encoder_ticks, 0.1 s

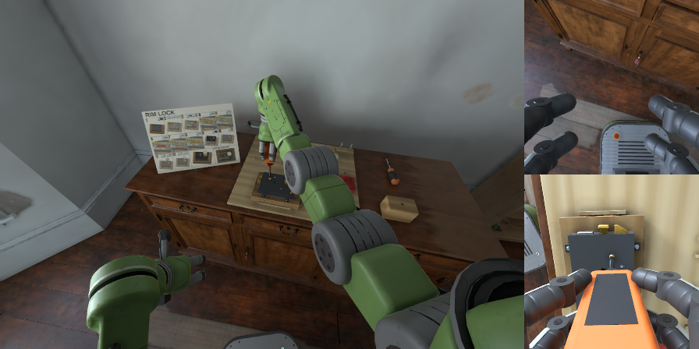R joints -8 68 14 23 130 133 160, 703 -110 1170, -1 -2 -100, 94 -35 0, 31, tips 19 -23 145, 18 24 146, -18 26 146, -18 -25 145. L joints -12 -65 64 135 49 -140 153, 311 171 1151, 42 0 -91, 0 -100 0, 58, tips 18 37 147, 18 -37 147, -18 -37 147, -18 37 147. Torso joints 848. Base. Camera 111 -9 1694, 68 -8 -73, -12 -99 0
1952,2820,2204,2308,3525,3561,3863,31,19,-23,145,18,24,146,-18,26,146,-18,-25,145,1907,1307,2778,3580,2602,453,3793,58,18,37,147,18,-37,147,-18,-37,147,-18,37,147,848,0,0,2048

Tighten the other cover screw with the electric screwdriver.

1952,2819,2197,2310,3530,3554,3868,16,18,7,131,21,-21,121,-15,-22,118,-15,22,118,1907,1307,2781,3577,2603,452,3793,58,18,37,147,18,-37,146,-18,-37,147,-18,38,147,847,0,0,2048
